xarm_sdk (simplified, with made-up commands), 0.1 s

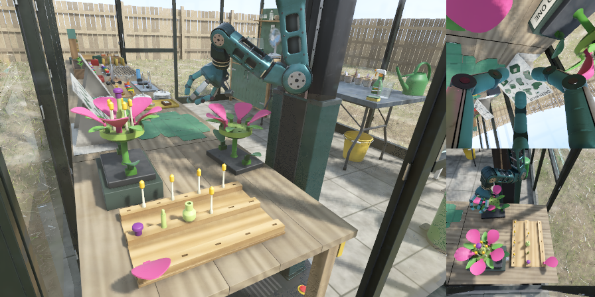R 235 -215 267, 49 -46 -74, 82 -5 57, 37, tips 0 -27 153, 23 13 153, -24 14 153. Base. Camera 697 649 509, -53 -74 -41, -83 56 4
arm.set_servo_cartesian([235.1, -214.6, 267.3, 142.5, 20.9, 71.4])
arm.set_gripper_position(215)
arm.move_thumb(0.0, -27.3, 152.7)
arm.move_index(23.0, 13.3, 152.8)
arm.move_middle(-23.6, 13.6, 152.8)
base.move(0.0, 0.0, 0.0)

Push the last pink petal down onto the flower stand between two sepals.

arm.set_servo_cartesian([263.9, -208.4, 275.8, 135.2, 17.7, 62.5])
arm.set_gripper_position(216)
arm.move_thumb(0.0, -27.1, 152.9)
arm.move_index(23.5, 13.2, 152.9)
arm.move_middle(-23.4, 14.1, 152.7)
base.move(-0.1, 0.0, 0.0)
